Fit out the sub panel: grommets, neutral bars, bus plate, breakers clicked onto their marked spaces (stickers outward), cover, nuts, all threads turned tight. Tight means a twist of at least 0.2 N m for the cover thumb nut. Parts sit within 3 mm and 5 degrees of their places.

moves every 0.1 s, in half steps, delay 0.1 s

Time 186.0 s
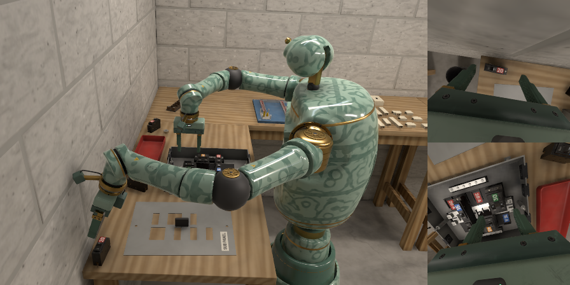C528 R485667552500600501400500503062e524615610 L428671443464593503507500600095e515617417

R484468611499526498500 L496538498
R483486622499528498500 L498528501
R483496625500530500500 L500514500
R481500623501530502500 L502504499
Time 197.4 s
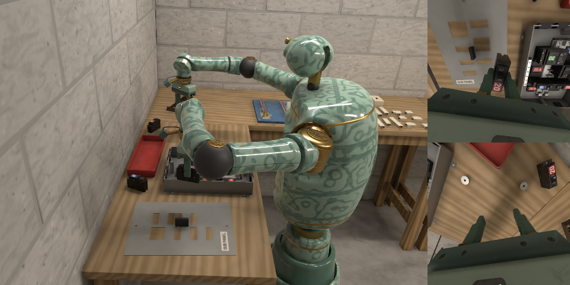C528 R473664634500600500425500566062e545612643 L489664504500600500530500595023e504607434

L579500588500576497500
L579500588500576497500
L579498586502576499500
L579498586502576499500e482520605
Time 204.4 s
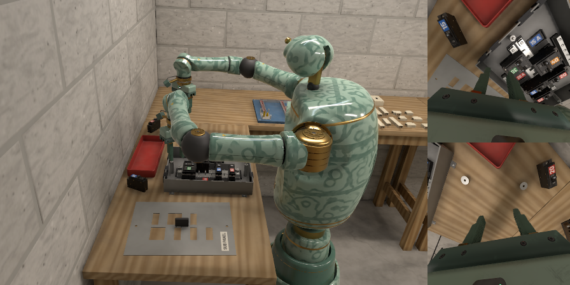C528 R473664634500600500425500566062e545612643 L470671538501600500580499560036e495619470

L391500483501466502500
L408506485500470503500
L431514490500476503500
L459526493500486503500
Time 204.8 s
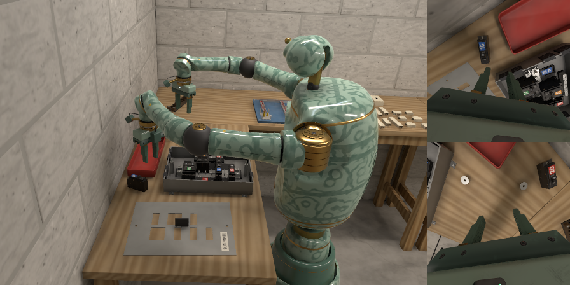C528 R473665634500600501425500566062e545612643 L448672534501600500563499577036e495619479

L482532496500494503500
L494520499
hold
hold
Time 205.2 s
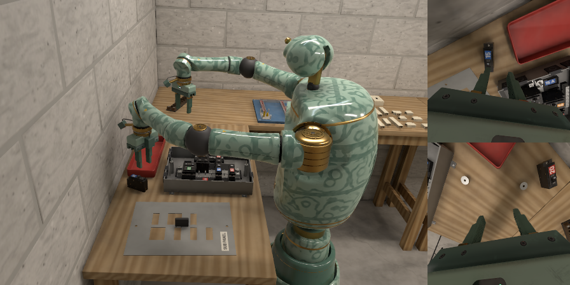C528 R473665634500600500425500566062e545612643 L444677533500600500560500580036e496622484

hold
B501498502
B504490510
B508479523
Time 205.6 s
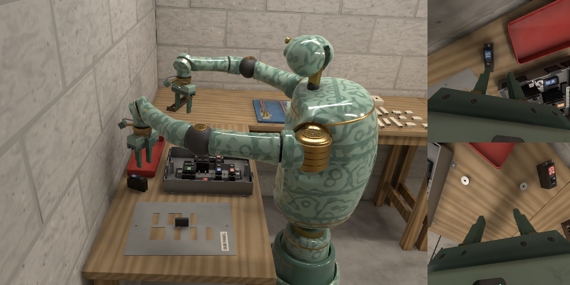C528 R472664634500600501424500565062e544612643 L444677533500600500559500581036e496622484

B513468535
B517460543
L500500503 B518458546
B517460544
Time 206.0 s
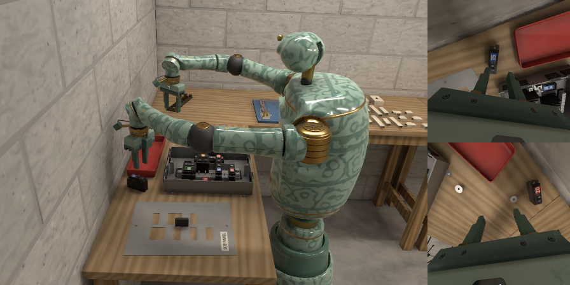C528 R457665635500600500418500557062e531612650 L441677531500600500550500587036e498622487

B514466537
B510475526
B505488513
hold
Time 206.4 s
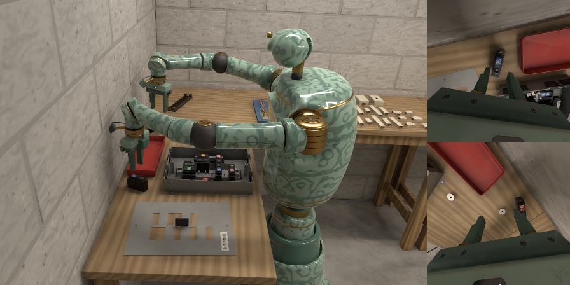C528 R444665634500600500412500548062e514612657 L438677530500600500541500591036e500622492

hold
hold
hold
hold
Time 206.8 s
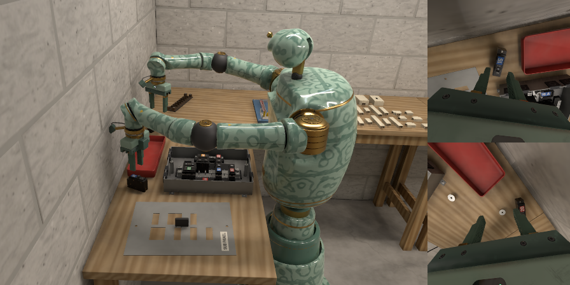C528 R444664633500600500412500548062e513612657 L438677529500600500541500591036e500622492

hold
hold
hold
L500522500500500500507
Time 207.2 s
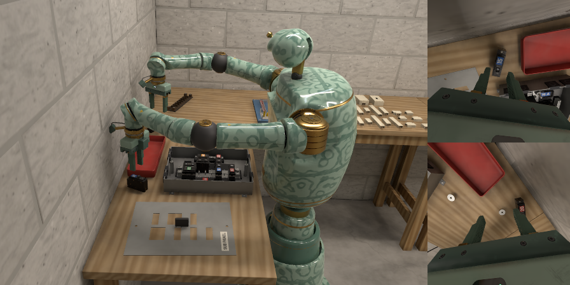C528 R444664633500600500412500548062e513612657 L438677529500600500541500591036e500622492

L499544498
L499558498502500499500
L500560500
L501552502
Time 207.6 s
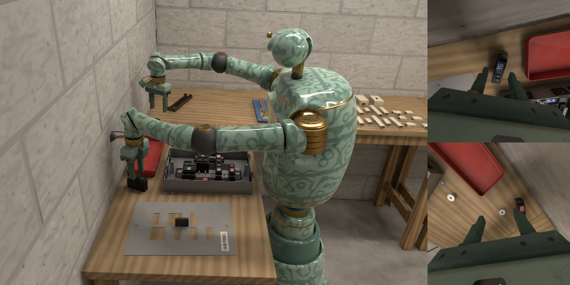C528 R444665634500600500412500548062e513612657 L438687529501600501541499591043e500626493

L501540502
L502522499
hold
hold
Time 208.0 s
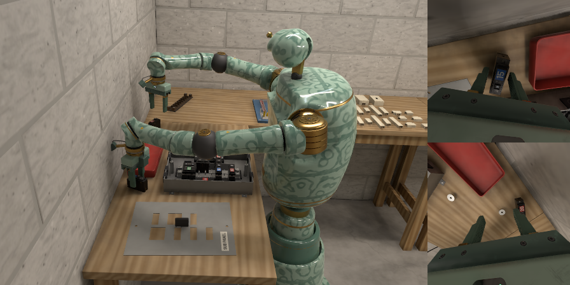C528 R444665634500600500412500548062e513612657 L438694529501600501541499591043e501631495

hold
L500500500498500501460
L500500500500500500460
L501498502500500500460
hold
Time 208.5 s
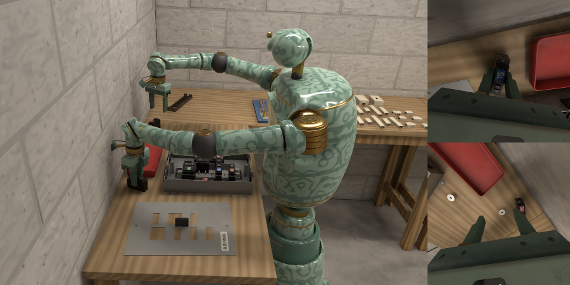C528 R444665634500600500412500548062e513612657 L438694529501600501541499591023e501631495

L503486500
L504468499
L506450501500502500500
L505440504500504500500
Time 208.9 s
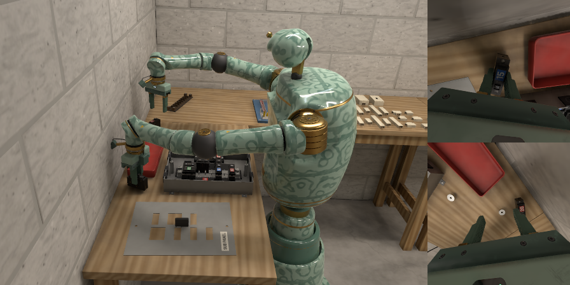C528 R444665634500600500412500548062e513612657 L438691529500600500541500591023e500630494

L509434508500508500500
L519428515500512500500
L536428530499524498500
L555436548499540498500e500464487
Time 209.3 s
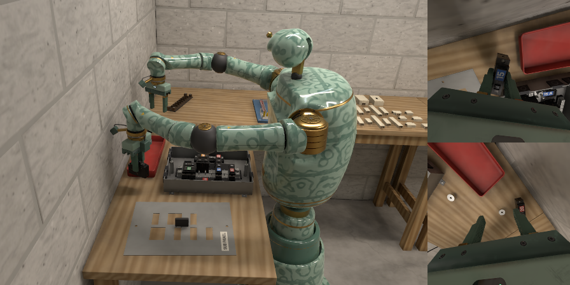C528 R444665634500600500412500548062e513612657 L440677531500600500546500589023e500623490

L570454565500552500500
L582476573500562497500
L588492578500566497500
L590498580500566500500
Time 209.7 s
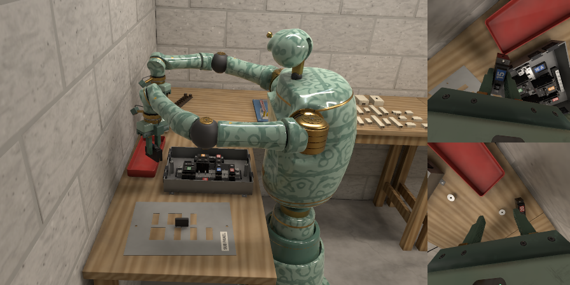C528 R444665634500600500412500548062e513612657 L454667543500600500575500566023e500618488

L590498580500566500500
L584498576500564497500
L573504565500554497500
L556516550500540500500
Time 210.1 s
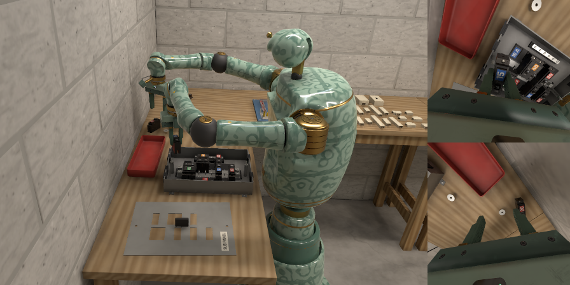C528 R444664634500600500412500548062e513612657 L473667560500600500598500522023e500620494

L537538532500526500500
L517566515500514500500
L506572505
L503560500
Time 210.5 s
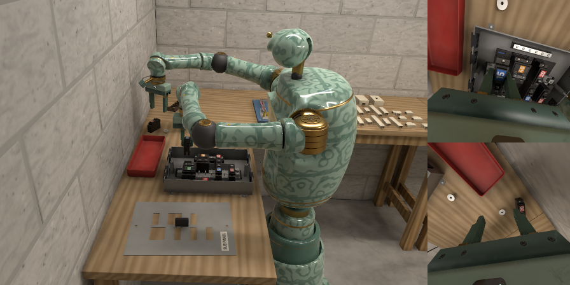C528 R444664634500600500412500548062e513612657 L481675568500600500600500500023e500626499

L502540499
L500522500
L500508500
hold
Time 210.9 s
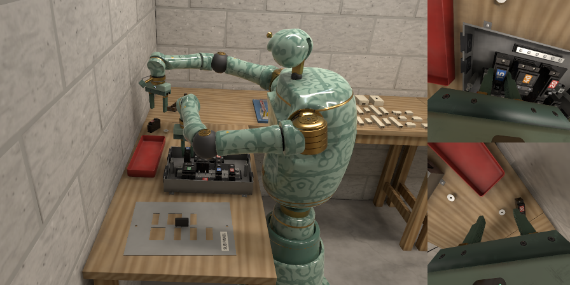C528 R444664634500600500412500548062e513612657 L481685568500600500600500500023e501633499

L502500499
hold
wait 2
L500500497
L501502494502500499500
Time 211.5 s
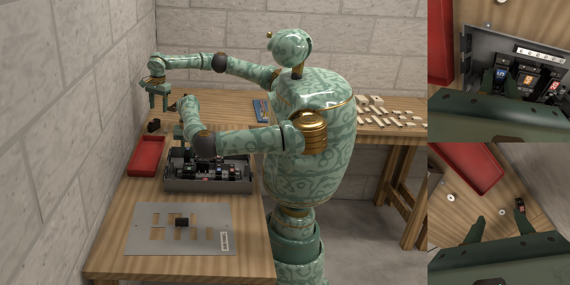C528 R444665634500600500412500548062e513612657 L481686568500600500600500500023e501634499

L503504490
L503504490e503514490
L503504490e504512492
L501506494
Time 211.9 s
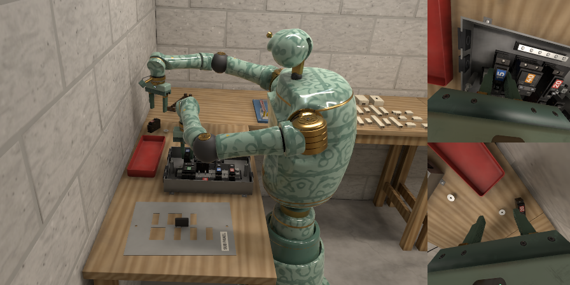C528 R444665634500600500412500548062e513612657 L481687566501600501600499500023e501636497

L500508497
L502510499
L502510499
L501510502
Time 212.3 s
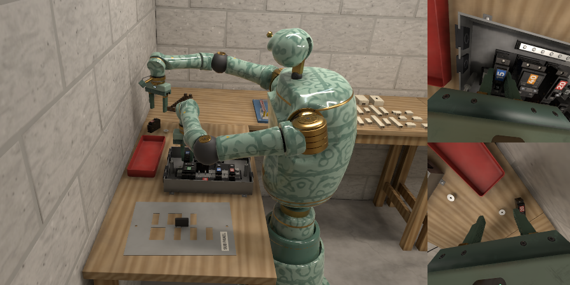C528 R444665634500600500412500548062e513612657 L481690565501600501600499500023e502637496

L500508500
L502508499
L503512500
L501510502
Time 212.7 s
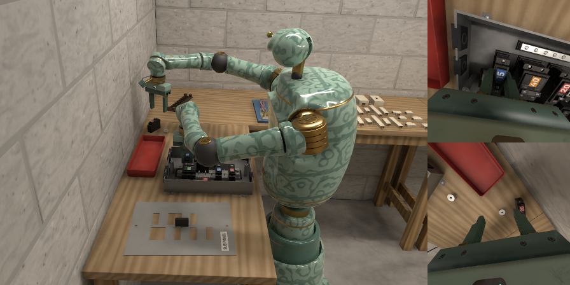C528 R444664634500600500412500548062e513612657 L481691565500600501600500500023e502639497

L501516502
L501520502
L501524502
L498500501
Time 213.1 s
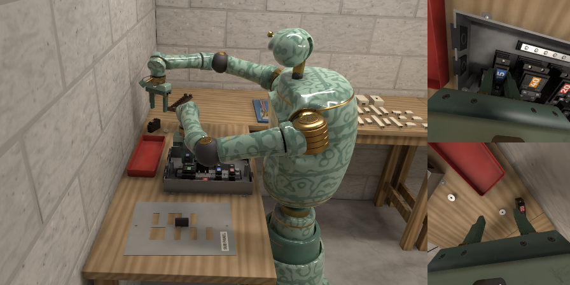C528 R445664633500600501412500548062e513612657 L481692565500600500600500500023e503639497

L500500500
hold
hold
hold
